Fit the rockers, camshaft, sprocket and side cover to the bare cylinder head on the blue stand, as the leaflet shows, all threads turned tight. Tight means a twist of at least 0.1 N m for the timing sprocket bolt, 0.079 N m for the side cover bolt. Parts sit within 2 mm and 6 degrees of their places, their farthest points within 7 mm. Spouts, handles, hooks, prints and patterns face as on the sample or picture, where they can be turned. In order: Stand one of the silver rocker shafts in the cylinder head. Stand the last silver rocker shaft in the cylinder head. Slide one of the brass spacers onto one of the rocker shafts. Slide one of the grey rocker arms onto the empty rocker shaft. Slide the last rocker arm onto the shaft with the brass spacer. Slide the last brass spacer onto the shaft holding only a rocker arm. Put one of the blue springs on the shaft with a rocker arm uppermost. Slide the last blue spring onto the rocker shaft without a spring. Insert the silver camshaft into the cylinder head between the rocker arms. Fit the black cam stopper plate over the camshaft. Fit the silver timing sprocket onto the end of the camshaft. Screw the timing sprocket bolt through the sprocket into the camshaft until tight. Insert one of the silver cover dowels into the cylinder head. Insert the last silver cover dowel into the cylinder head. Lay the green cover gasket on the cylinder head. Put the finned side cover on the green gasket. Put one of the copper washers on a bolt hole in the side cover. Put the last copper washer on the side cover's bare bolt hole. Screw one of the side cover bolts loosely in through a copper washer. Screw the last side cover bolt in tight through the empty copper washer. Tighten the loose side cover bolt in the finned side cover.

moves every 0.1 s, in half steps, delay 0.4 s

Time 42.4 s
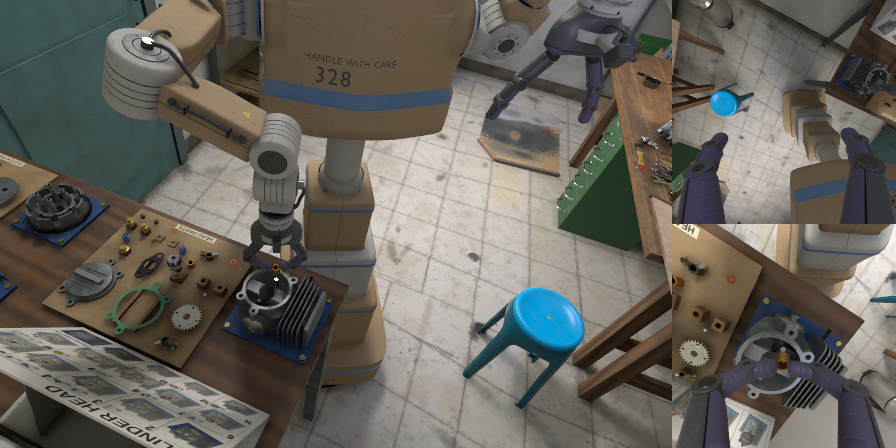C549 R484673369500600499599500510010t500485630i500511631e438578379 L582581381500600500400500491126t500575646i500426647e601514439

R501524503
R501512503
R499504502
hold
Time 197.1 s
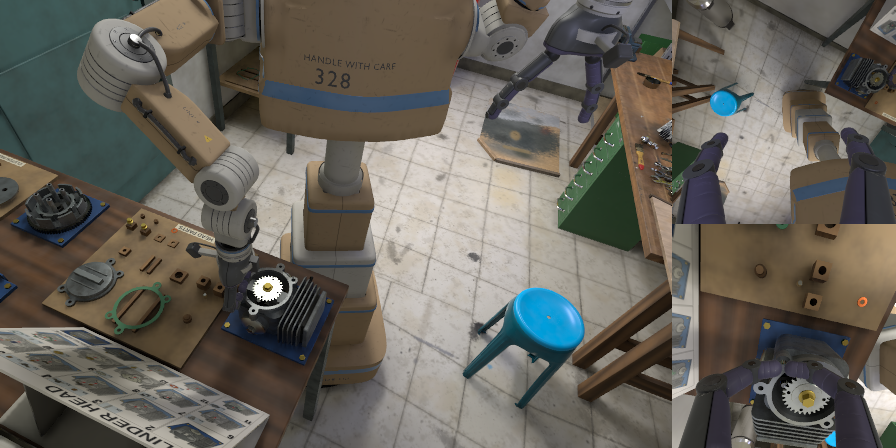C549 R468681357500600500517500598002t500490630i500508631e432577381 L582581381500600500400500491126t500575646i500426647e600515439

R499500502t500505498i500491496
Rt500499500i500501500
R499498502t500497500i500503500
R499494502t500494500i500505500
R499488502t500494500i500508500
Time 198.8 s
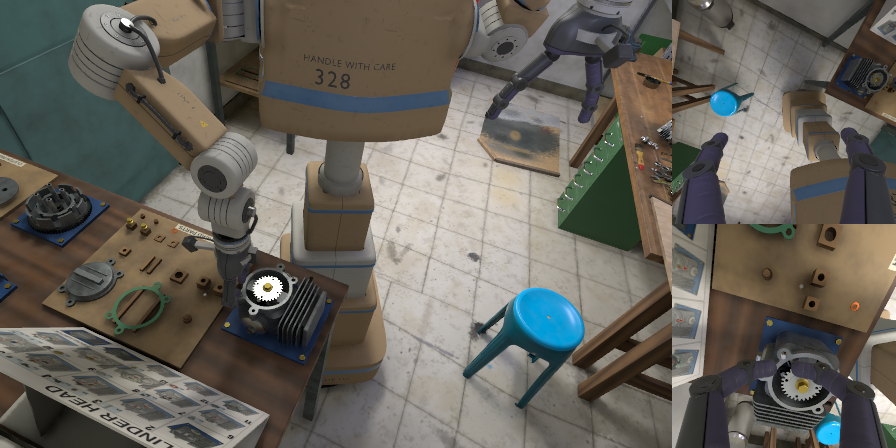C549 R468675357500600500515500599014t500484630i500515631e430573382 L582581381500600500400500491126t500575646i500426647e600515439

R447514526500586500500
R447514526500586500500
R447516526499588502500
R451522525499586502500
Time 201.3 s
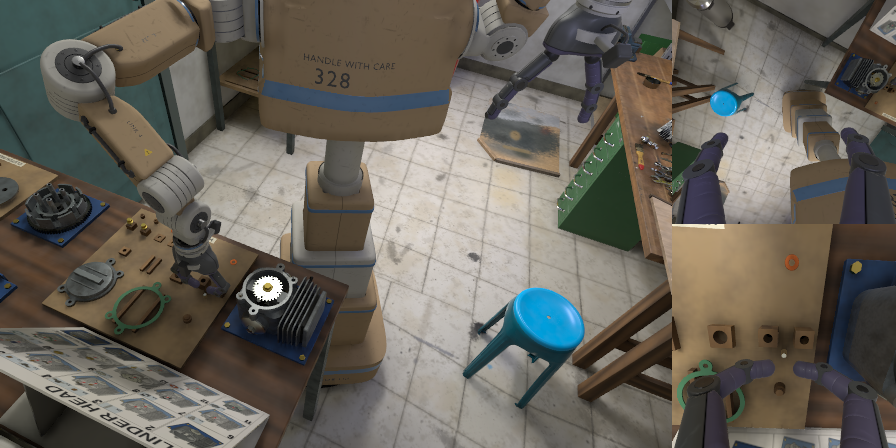C549 R446693366500600500593500463018t500482630i500517631e410590391 L582581381500600500400500491126t500575646i500426647e600515439

hold
hold
hold
Rt500506500i500495500
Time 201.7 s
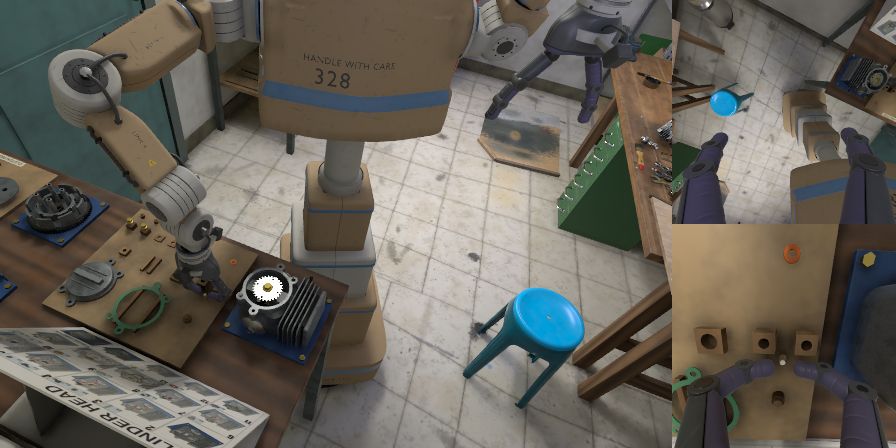C549 R446698366500600499593500463018t500482630i500517631e412594390 L582581381500600500400500491126t500575646i500426647e600515439

hold
Rt500505500i500494500
Rt500503500i500494500
Rt500503500i500494500
Rt500503500i500494500
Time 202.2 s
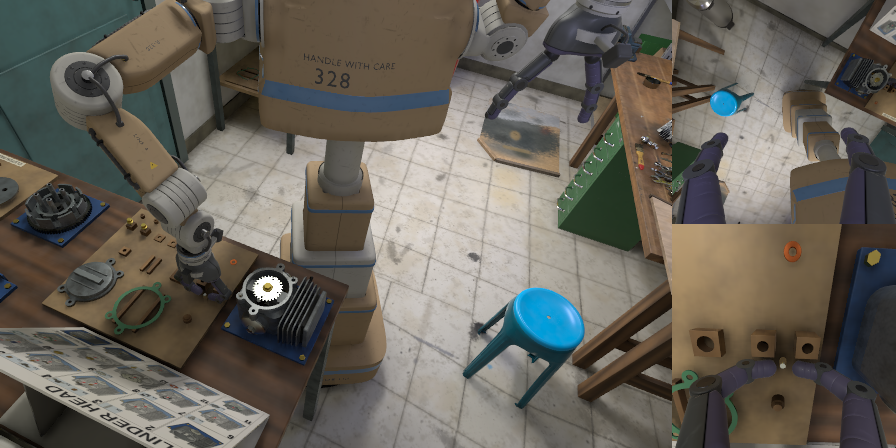C549 R446699366500600499593500464013t500486630i500515631e412594390 L582581381500600500400500491126t500575646i500426647e600515439

Rt500504500i500495500
Rt500505496i500491494
Rt500510491i500483486
Rt500515487i500476479
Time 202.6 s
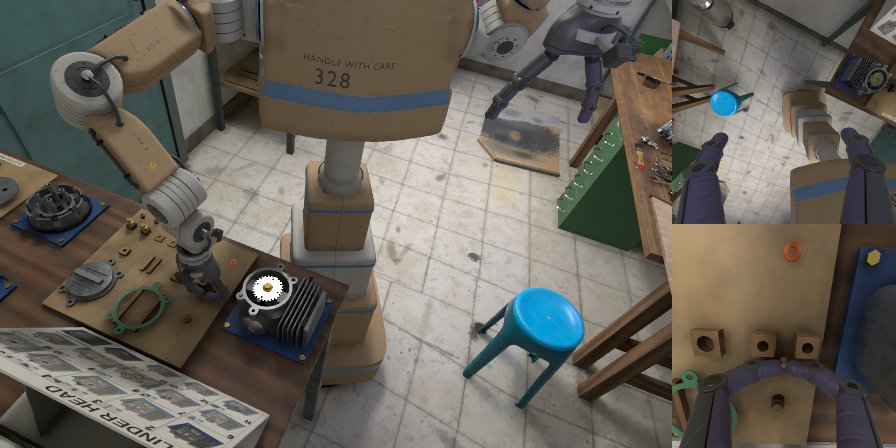C549 R446699366500600499593500464002t500490631i500509631e412594390 L582581381500600500400500491126t500575646i500426647e600515439

Rt500515488i500477481
Rt500516488i500475481
hold
hold
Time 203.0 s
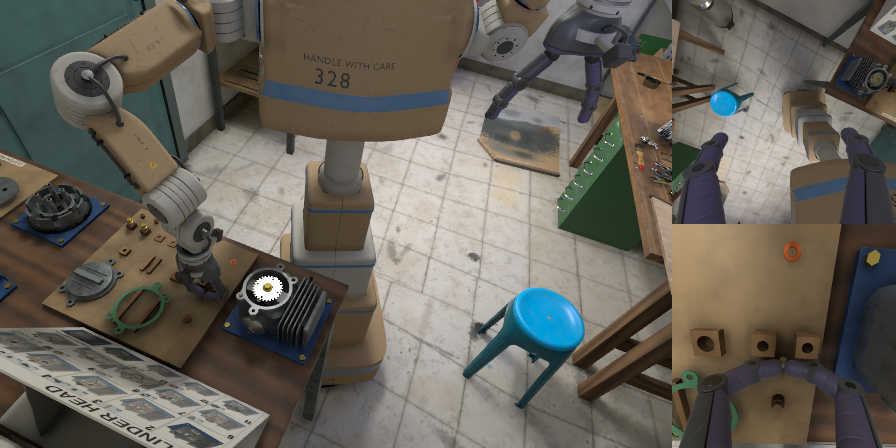C549 R446699366500600499593500463002t500490630i500508631e412594390 L582581381500600500400500491126t500575646i500426647e600515439

R501482503500504500500
R503462503500508500500
R509438503500520500500
R518418502500536500500
R533408503502546501500e507456492
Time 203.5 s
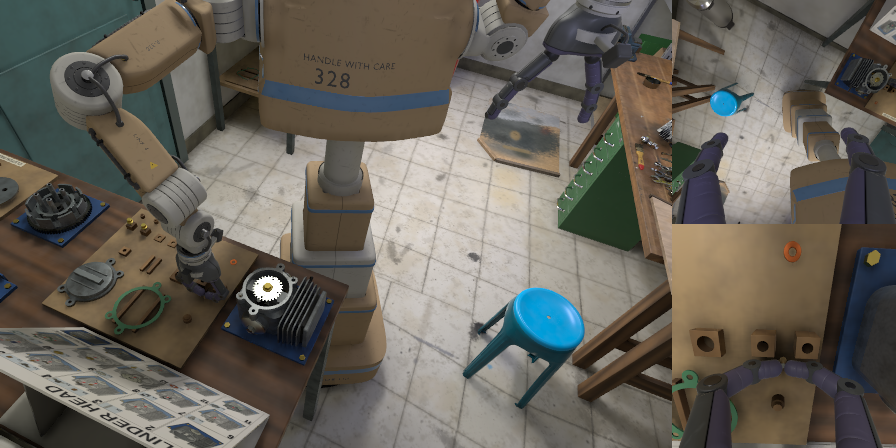C549 R446699366500600499593500464002t500490631i500508632e412594390 L582581381500600500400500491126t500575646i500426647e600515439

R547412504502550501500e522456484
R571434503502552501500e546466469
R592458504502552501500e572478463
R604476506500552500500e588480460
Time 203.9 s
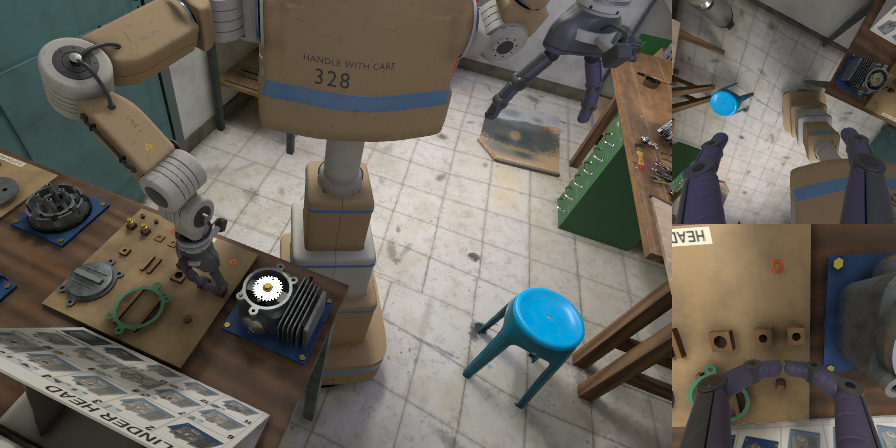C549 R448688366500600498587499450002t500490631i500508632e410589391 L582581381500600500400500491126t500575646i500426647e600515439

R604484506500550500500
R606486505501550498500e594494473
R602490505501550498500e594492479
R585492504500544500500e581496486
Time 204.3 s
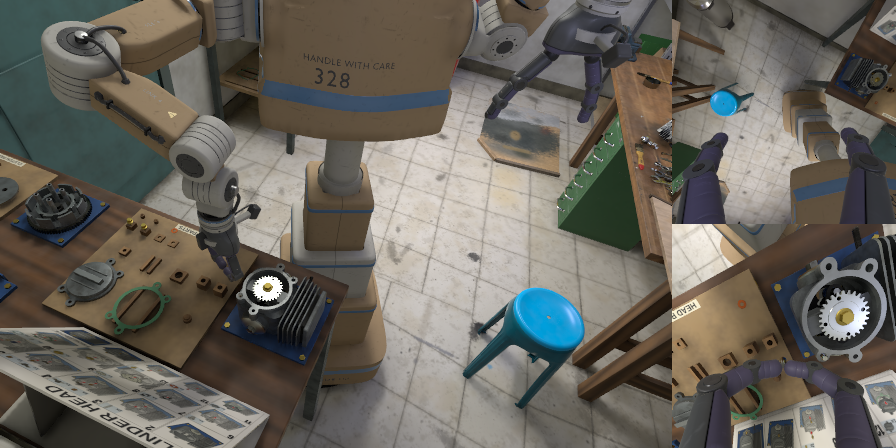C549 R462674367500600499562500422002t500490631i500508632e418581385 L582581381500600500400500491126t500575646i500426647e600515439

R568500504500536500500e565506491
R537514504498524499500
R512520502498512499500
R499514502
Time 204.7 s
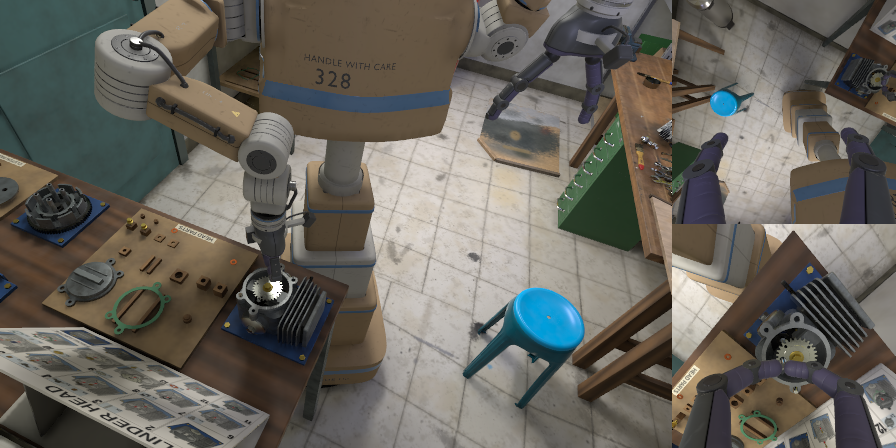C549 R484672367500600500531500405002t500490631i500508632e438579379 L582581381500600500400500491126t500575646i500426647e600515439

hold
hold
hold
R499498502
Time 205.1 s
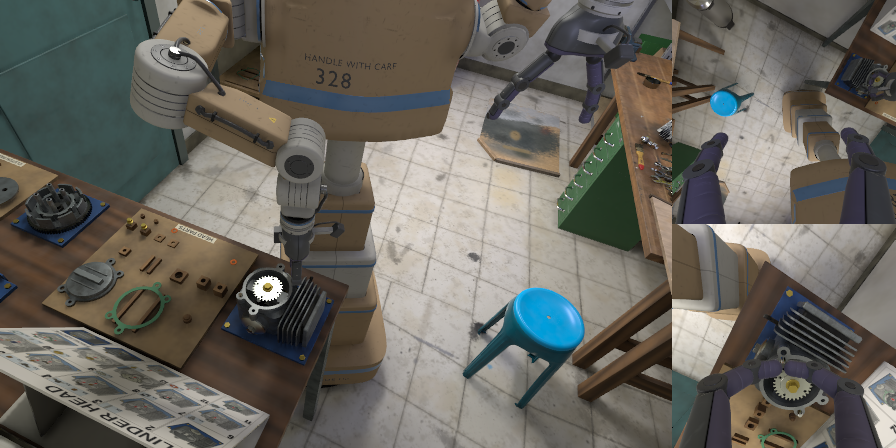C549 R493674367499600499512500401002t500490631i500508632e447581378 L582581381500600500400500491126t500575646i500426647e600515439

hold
R497498503
R497498503
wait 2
R499506502
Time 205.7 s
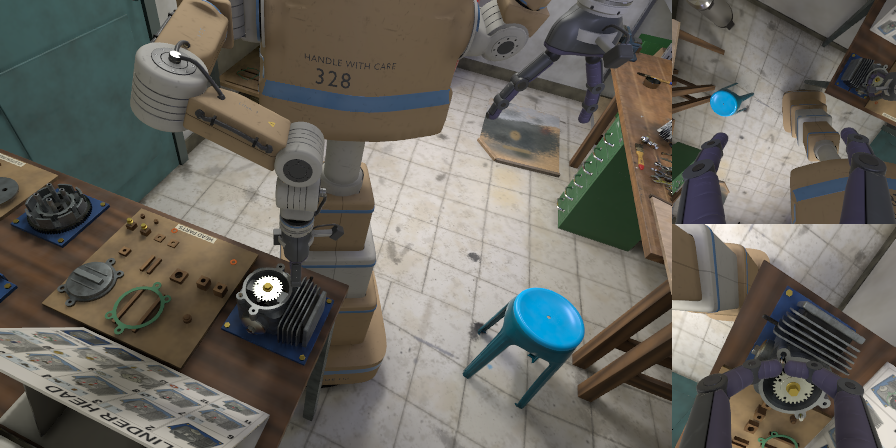C549 R493675367499600499512499401002t500490631i500508632e447582378 L582581381500600500400500491126t500575646i500426647e600515439

R500512500497500501500
R500514500
R499510502
R499506504
hold
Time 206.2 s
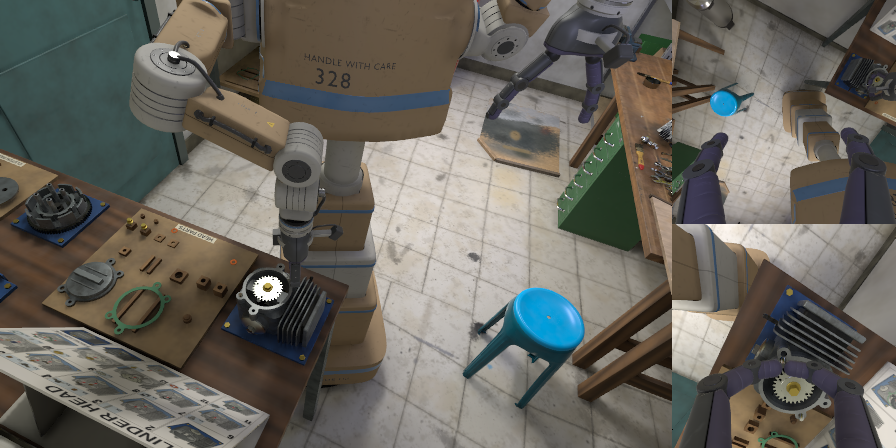C549 R493676367499600499512499401002t500490631i500508632e447582378 L582581381500600500400500491126t500575646i500426647e600515439

Ri500475479
hold
hold
R501498503
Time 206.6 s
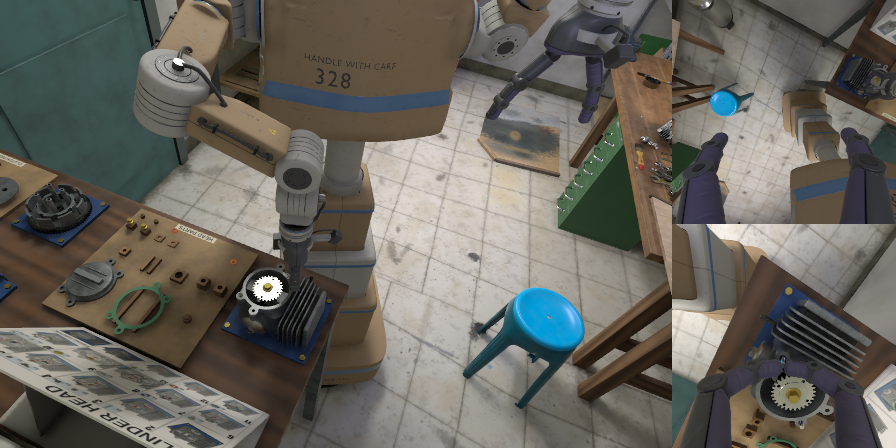C549 R493678367499600498512499401002t500490631i500508632e447584378 L582581381500600500400500491126t500575646i500426647e600515439

R502500501
hold
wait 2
R499500504500486500500t500517487i500474477
R499504504500466500500i500473477
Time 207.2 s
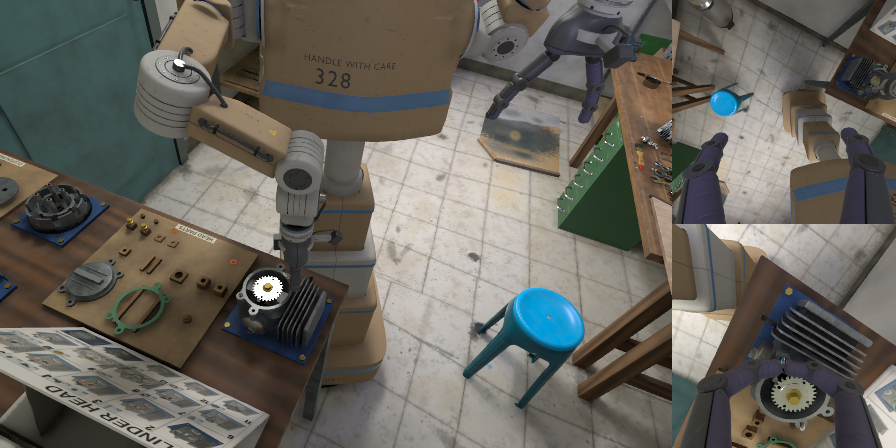C549 R493679367499600498512499401002t500490631i500508632e448584378 L582581381500600500400500491126t500575646i500426647e600515439

R499504504500434500500
R499504502500408500500e507488498
R499506502500394500500
R499506504500394500500e509480499
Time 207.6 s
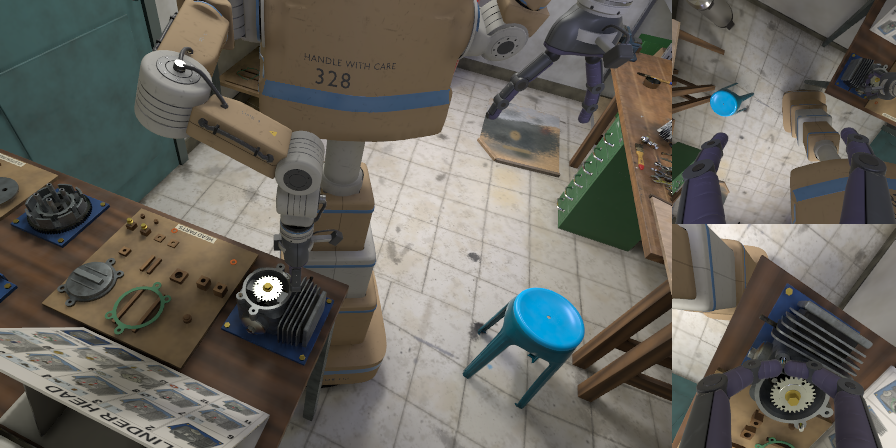C549 R493679367499600498515499401002t500490631i500508632e448584378 L582581381500600500400500491126t500575646i500426647e600515439

R501506504500392500500
R501508503500390500500
R499508504500392500500
R499508504500394500500e516484501
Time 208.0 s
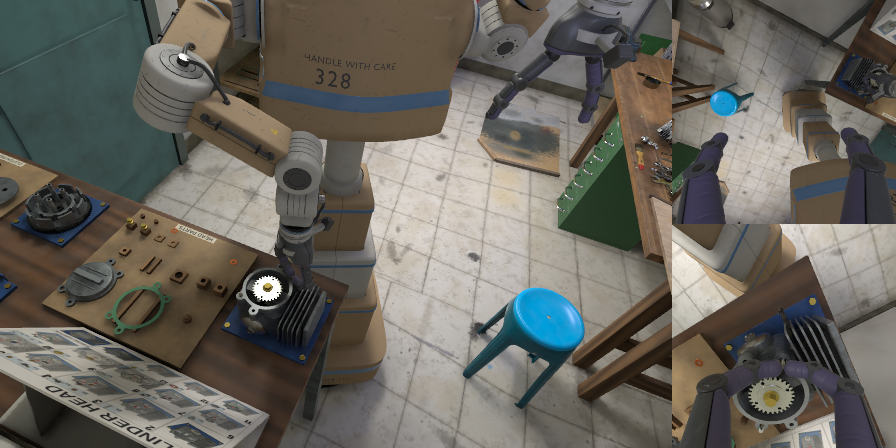C549 R493679367500600498568499427002t500490630i500508632e448582378 L582581381500600500400500491126t500575646i500426647e600515439

R499508504500392500500
R499510504500390500500e508500501
R499510504500392500500e506508500
R499510504500390500500e504512499
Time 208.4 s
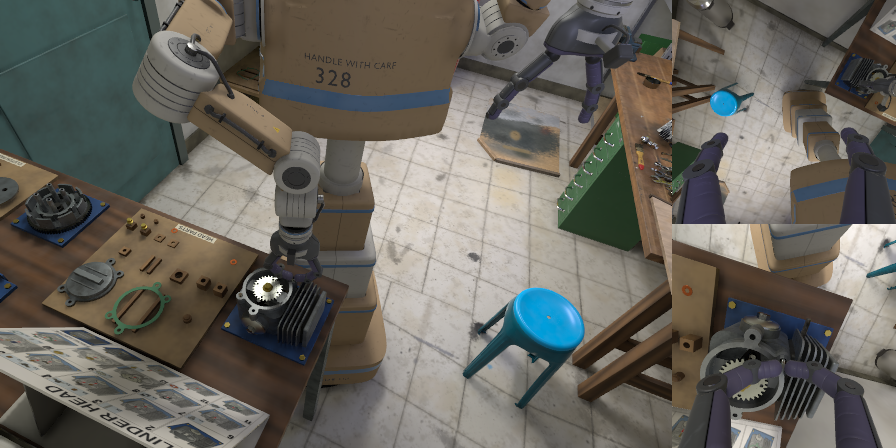C549 R493680367501600498600499496002t500490630i500508631e450578378 L582581381500600500400500491126t500575646i500426647e600515438

R497508503500390500500e504512499
R497508503500400500500e504510499
R497508503499434502500e503508499
R497506503499474502500
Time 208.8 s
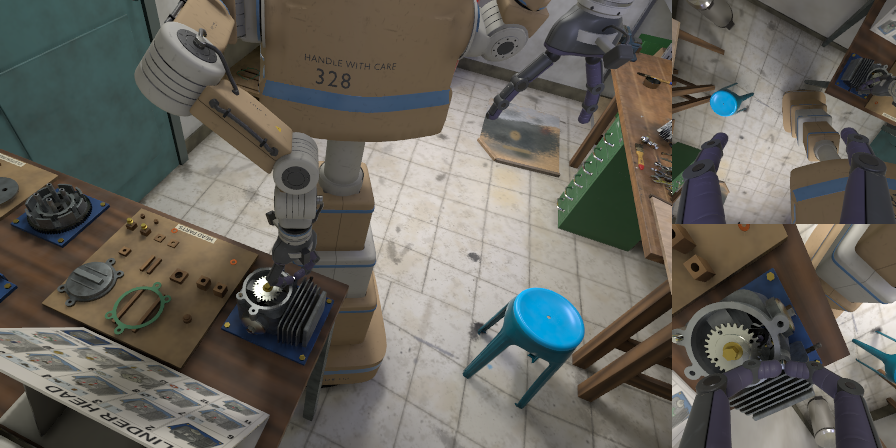C549 R493681368502600499574499567002t500490630i500508631e452575379 L582581381500600500400500491126t500575646i500426647e600515439

hold
hold
R497504503t500514491i500478484
R497502503t500505498i500491496
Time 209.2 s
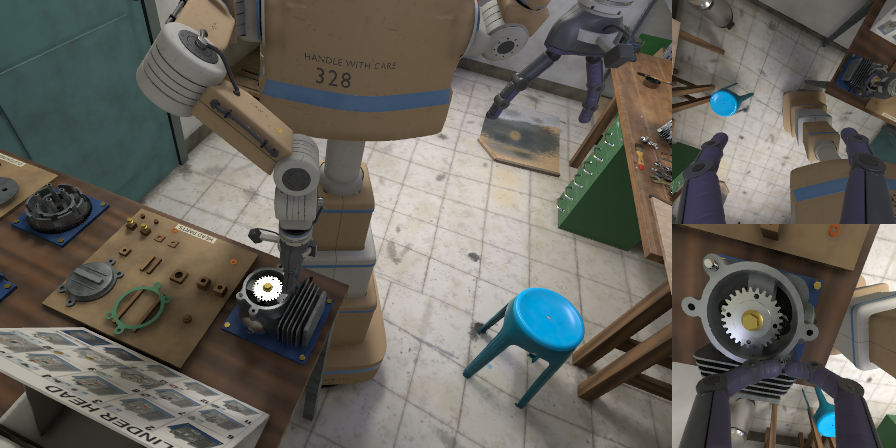C549 R494681368501600500517500599002t500490630i500508631e452576379 L582581381500600500400500491126t500575646i500426647e600515438

Rt500499500i500501500
R497500501t500497500i500503500
R497496503t500494500i500505500
R497488503t500493500i500508500
R499480504t500498500i500506500
R499474502i500503500
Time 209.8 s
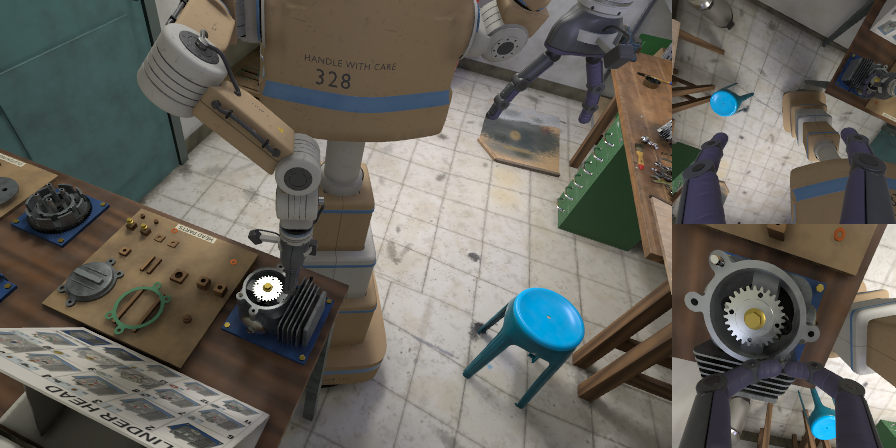C549 R494681368501600500515500599003t500489630i500508631e452576379 L582581381500600500400500491126t500575646i500426647e600515439

R499474502
R499480502i500499500
R499488502
hold
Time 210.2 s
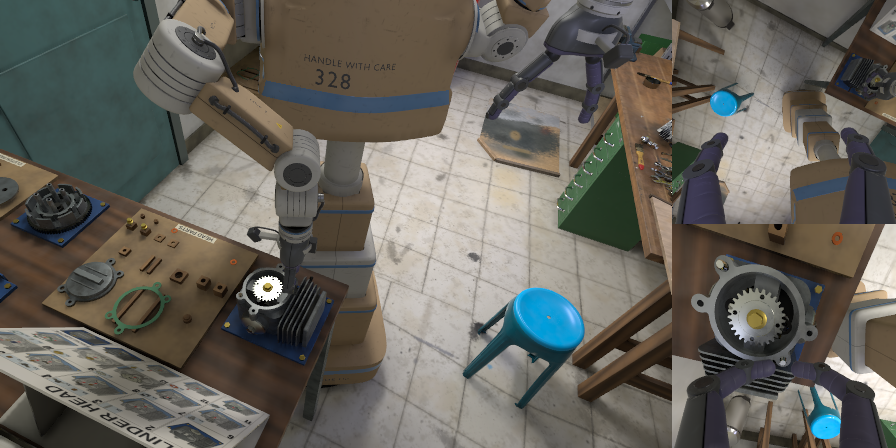C549 R493678368501600500515500599016t500483630i500516631e452574379 L582581381500600500400500491126t500575646i500426647e600515439

hold
hold
R495482502t500491500i500509500
R486472504500502500500
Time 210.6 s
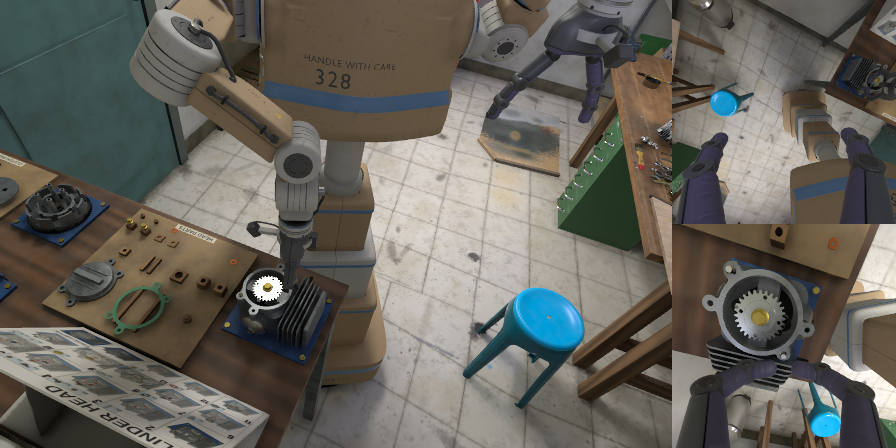C549 R493675368501600500515500599014t500484631i500515631e451572379 L582581381500600500400500491126t500575646i500426647e600515439

R454482505500504500500
R420500506500506500500
R399510505500508500500
R390512506500510500500e401516517
R392512507500510500500e394526525
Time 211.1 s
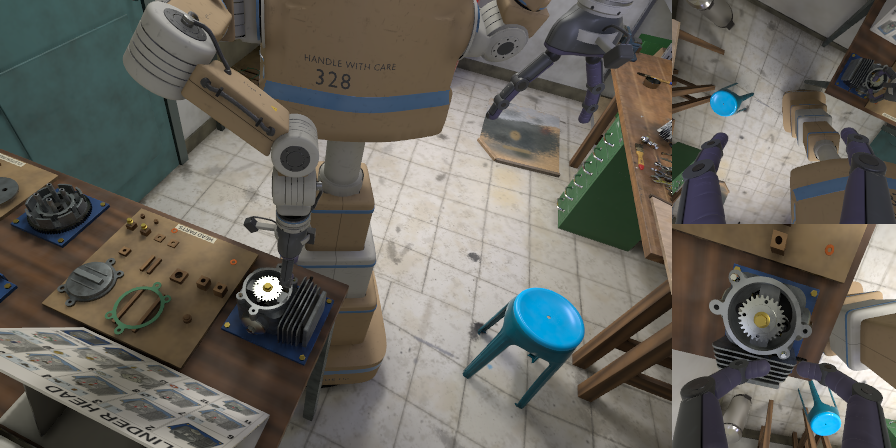C549 R491672368501600500516500599029t500476631i500522631e449570380 L582581381500600500400500491126t500575646i500426647e600515439

R394512508500508500500e395538534
R390512506499508502500e401538542
R392514507499510502500
R394524506499510502500e422532549
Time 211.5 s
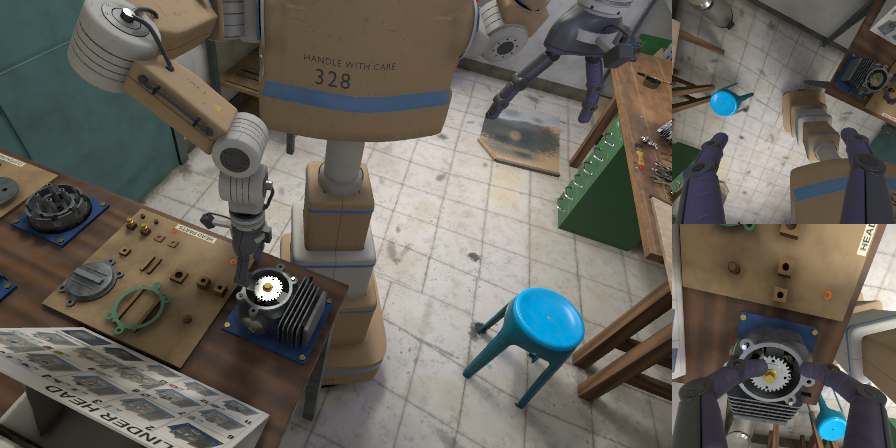C549 R470674369501600500522500598032t500475630i500524631e431570382 L582581381500600500400500491126t500575646i500426647e600515439

R397534505499508502500
R399538505499508502500
R405538505499508502500e455534546
R416536505499508502500
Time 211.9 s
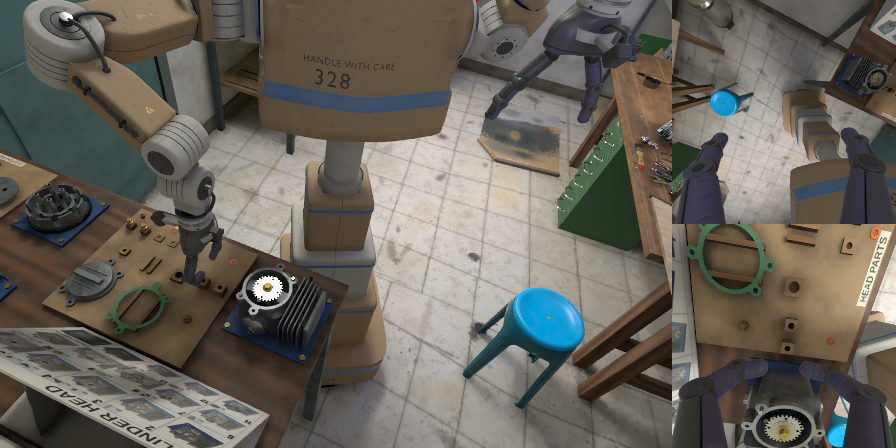C549 R447678369501600500528500596032t500475630i500524631e410577391 L582581381500600500400500491126t500575646i500426647e600515439

R435534505499508502500
R463532504
R489528502
R501516503
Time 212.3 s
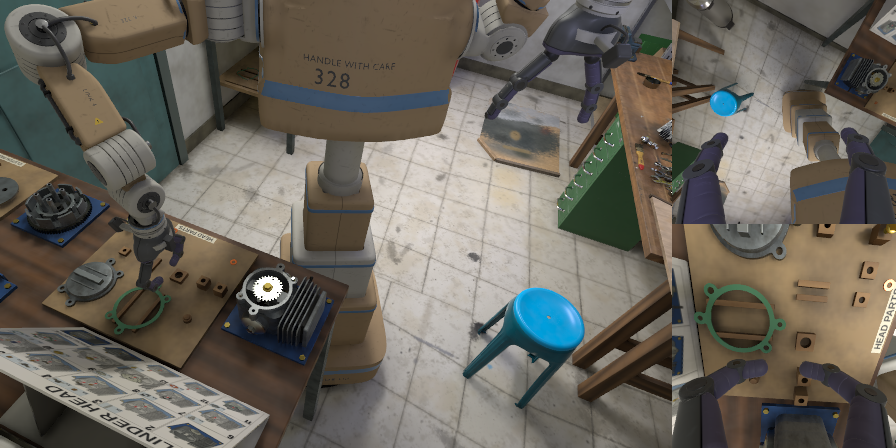C549 R426687370500600500534500594032t500475630i500524631e397584401 L582581381500600500400500491126t500575646i500426647e600515439

hold
hold
hold
hold
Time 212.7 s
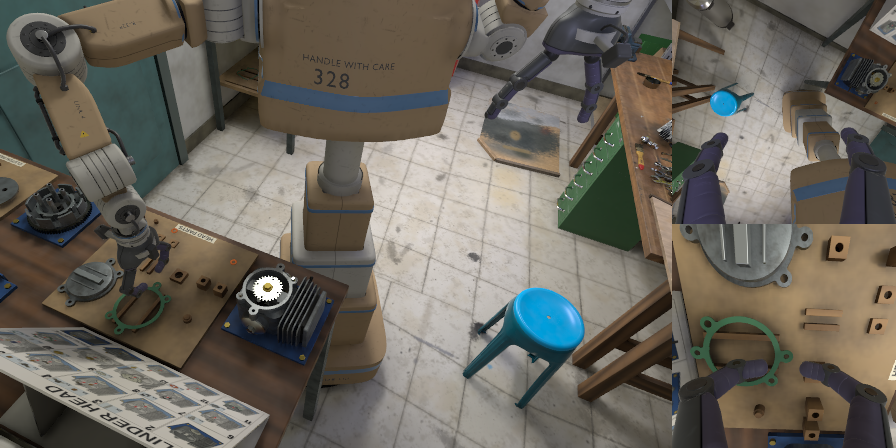C549 R419693370500600500536500593032t500475630i500524631e394588405 L582581381500600500400500491126t500575646i500426647e600515439

hold
R504494501
R506494502
hold
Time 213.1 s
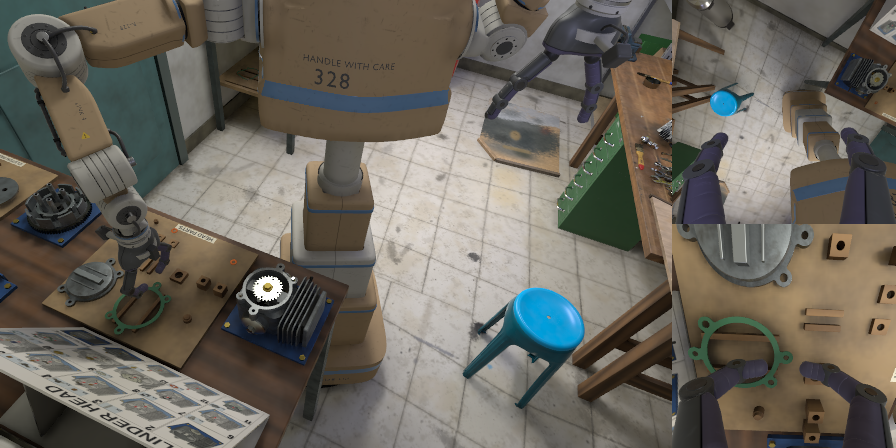C549 R418694370500600500536500593032t500475630i500524631e394589405 L582581381500600500400500491126t500575646i500426647e600515439

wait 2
R504510501
R504522501498502499500
R501528503
R501524503
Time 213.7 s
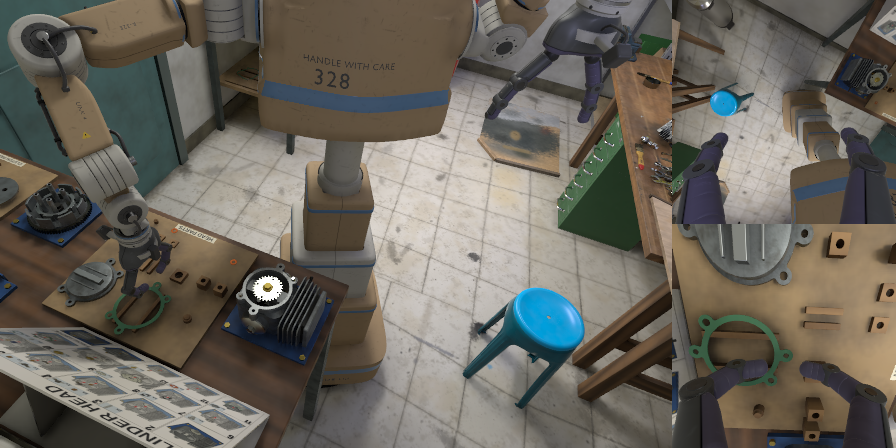C549 R419693370500600500536500593032t500475630i500524631e394588404 L582581381500600500400500491126t500575646i500426647e600515439

R501512503
hold
hold
Rt500507500i500495500
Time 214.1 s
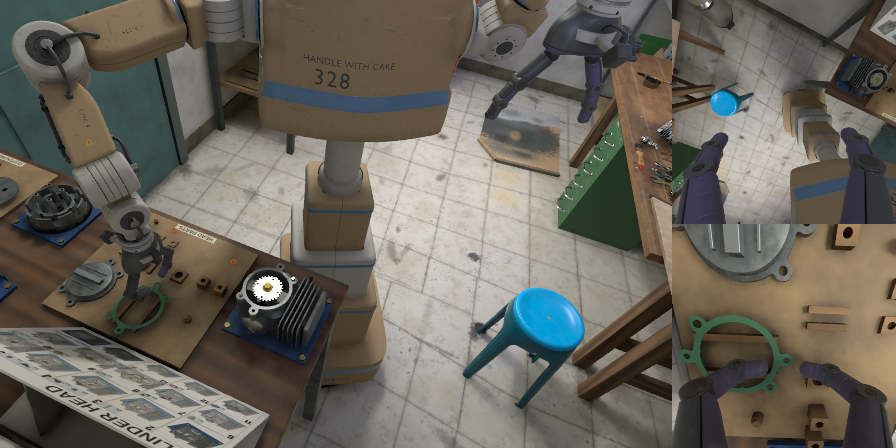C549 R419698370500600499537501593032t500475630i500524631e395591404 L582581381500600500400500491126t500575646i500426647e600515439

hold
Ri500495500
Ri500495500
Rt500502500i500495500
